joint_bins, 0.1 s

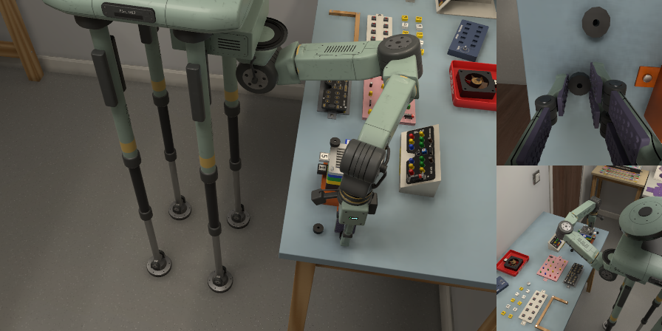R joints 3 108 83 101 71 93 68, 505 -406 22, 0 0 -100, -12 99 0, 22. Torso joints 549. Base. Camera 443 -1081 1025, -15 63 -77, 98 22 0

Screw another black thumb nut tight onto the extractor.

128 128 128 128 128 128 128 33 128 128 128 128
